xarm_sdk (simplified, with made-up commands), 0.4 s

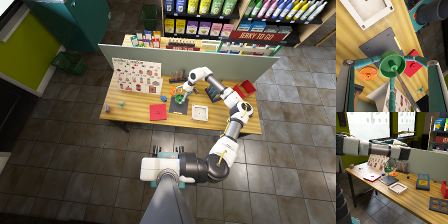R 563 -94 154, -13 29 -95, -35 88 32, 78, tips 0 -44 199, 40 24 199, -40 23 199. Base. Camera 59 -6 1128, 36 2 -93, 3 -100 0
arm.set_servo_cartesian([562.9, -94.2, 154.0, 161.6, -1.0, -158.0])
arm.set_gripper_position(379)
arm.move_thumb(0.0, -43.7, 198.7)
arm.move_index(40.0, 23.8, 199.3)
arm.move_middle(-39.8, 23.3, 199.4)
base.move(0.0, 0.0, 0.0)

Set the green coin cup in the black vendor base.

arm.set_servo_cartesian([562.7, -94.0, 83.0, 161.7, -0.9, -158.0])
arm.set_gripper_position(309)
arm.move_thumb(0.0, -24.7, 195.6)
arm.move_index(11.3, 8.4, 193.3)
arm.move_middle(-12.6, 6.4, 193.4)
